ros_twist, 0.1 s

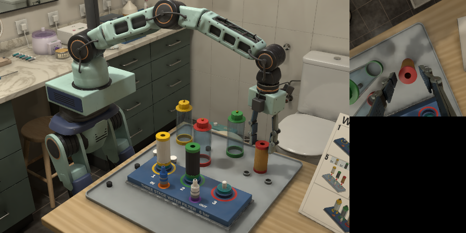R 696 97 110, 0 0 -100, 98 -18 0, 60. Base. Camera 1167 -946 794, -55 70 -47, 79 61 -2

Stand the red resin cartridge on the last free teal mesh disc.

twist: {linear: {x: 0.001, y: -0.002, z: -0.031}, angular: {x: 0.00, y: 0.00, z: 0.00}}
gripper: {position: 0.060}
cmd_vel: {linear: {x: 0.000, y: 0.000}, angular: {z: 0.00}}
